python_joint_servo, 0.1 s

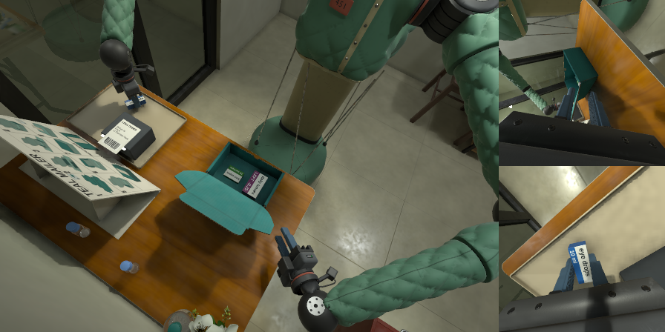R joints 66 83 -90 113 77 -69 58, 586 -557 782, 0 0 -100, 42 91 0, 27. L joints 76 40 -97 79 146 -85 -42, 752 148 860, -63 -64 -43, 57 0 -82, 26. Torso joints 677. Base. Camera 966 65 1565, -44 -14 -89, -51 85 12
right.servo_j([1.147, 1.440, -1.573, 1.967, 1.341, -1.200, 1.007])
right.gripper.move(0.027)
left.servo_j([1.324, 0.705, -1.695, 1.381, 2.554, -1.488, -0.733])
left.gripper.move(0.026)
torso.move(0.677)
base.move(0.000, 0.000, 0.000)

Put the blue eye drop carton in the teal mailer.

right.servo_j([1.175, 1.464, -1.535, 1.997, 1.374, -1.260, 1.001])
right.gripper.move(0.023)
